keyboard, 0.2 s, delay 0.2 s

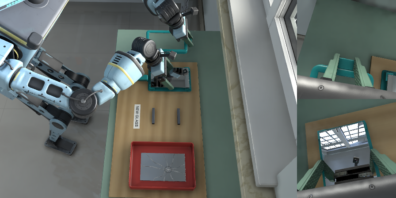R 88 1090 796, 52 85 -3, -1 -2 -100, 104. L 181 1060 967, 52 85 -2, -3 0 -100, 31. Base. Camera 1900, 0 85 53, 100 0 0

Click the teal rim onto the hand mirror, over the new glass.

R> f1 z6 L> x31
